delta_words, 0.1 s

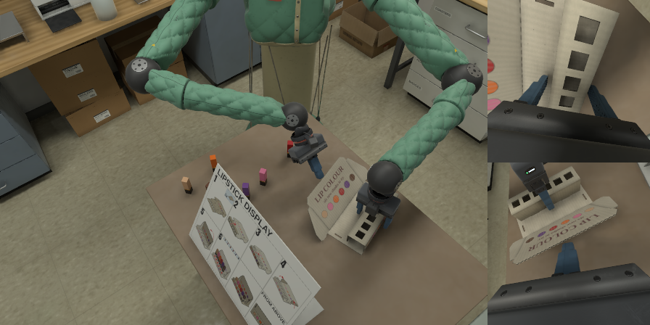R 164 999 673, 38 76 -52, -81 0 -58, 0. L 318 1056 544, 4 100 -4, 78 -6 -63, 78. Base. Camera 1931, -6 80 59, 100 8 0

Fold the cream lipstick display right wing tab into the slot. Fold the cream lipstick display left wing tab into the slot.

R left 3 up 3 tipaway 1 cw 1 tipright 1 L up 8 tipaway 0 B500500500
